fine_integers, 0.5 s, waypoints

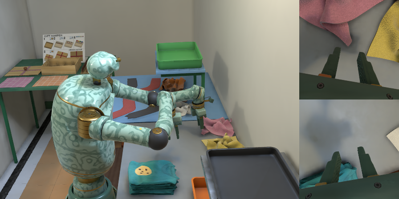R 469 -68 146, 15 1 -99, 98 -10 15, 33. L 641 181 72, 12 4 -99, 19 -98 -2, 33. Base. Camera 387 -1616 1027, -2 92 -40, 100 0 -5
46947,-6763,14628,22613,20368,1756,3295,64094,18099,7240,-30887,-2899,-1899,3312,0,0,0

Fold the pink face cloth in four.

46944,-6776,14629,22615,20372,1756,3295,65413,18593,3721,-30061,-9379,-303,3312,-2,-4,0
